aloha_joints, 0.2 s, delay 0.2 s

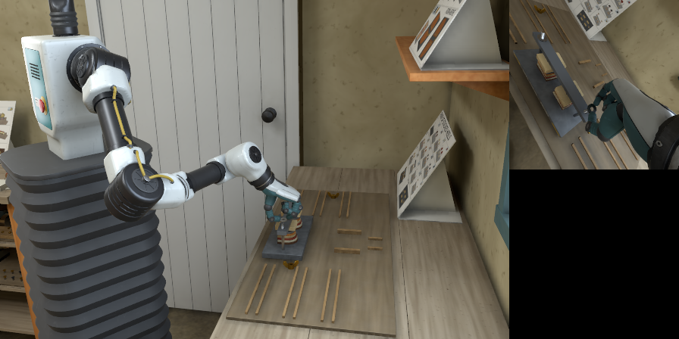R joints -23 48 120 16 -61 49, 362 -411 914, 0 0 -100, 94 -34 0, 7, tips 18 31 107, 18 61 107, 7 45 63, -10 43 56, -22 42 51. Torso joints 440. Base. Camera -416 -1361 1486, 55 77 -32, 80 -60 -4
[-0.406, 0.839, 2.087, 0.279, -1.069, 0.852, 0.08, 0.018, 0.031, 0.107, 0.018, 0.061, 0.107, 0.007, 0.045, 0.063, -0.010, 0.043, 0.056, -0.022, 0.042, 0.051, 0.440, 0.000, 0.000, 0.000]

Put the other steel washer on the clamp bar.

[-0.394, 0.817, 2.070, 0.275, -1.065, 0.829, 0.00, 0.018, 0.035, 0.105, 0.019, 0.056, 0.105, 0.007, 0.045, 0.063, -0.010, 0.043, 0.057, -0.022, 0.042, 0.051, 0.440, 0.000, 0.000, 0.000]
